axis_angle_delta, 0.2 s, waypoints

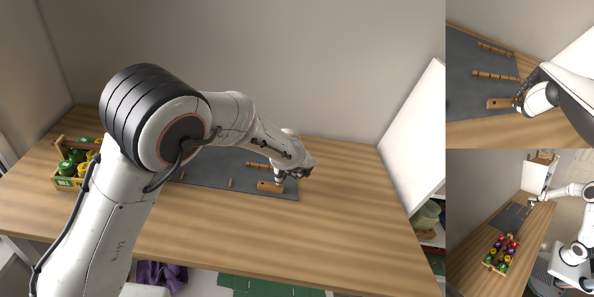R 576 -410 75, 4 -2 -100, 84 -55 4, 1, tips 21 50 176, 23 82 178, 9 62 101, -14 57 90, -30 56 81. Base. Camera -43 -206 743, 74 2 -67, 9 -99 7

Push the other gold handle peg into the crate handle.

position: 0.0 0.0 5.5; rotation: 0.26 -0.02 0.96 0.4; gripper: 0.0; thumb: 0.1 1.2 -0.3; index: 0.2 -1.0 -0.3; middle: 0.0 0.0 -0.7; ring: -0.1 0.1 -0.7; little: 0.0 0.2 -0.6
base: 0.0 0.0 0.0
